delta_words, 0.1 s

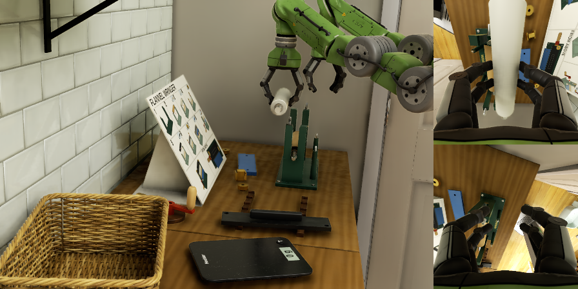R 352 301 1850, 0 100 0, 99 0 12, 52, tips 18 -34 146, 18 34 146, -18 34 146, -18 -34 146. L 197 309 1644, 0 100 0, -98 0 18, 37, tips 18 26 146, 18 -27 146, -18 -27 146, -18 26 146. Base. Camera 1442, 1 26 96, 100 -5 0

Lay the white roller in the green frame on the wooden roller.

R right 0 open 1t500500500i500500500m500500500r500500500 L right 8 away 7 close 15t500473490i500538483m500538483r500463483 B500500500
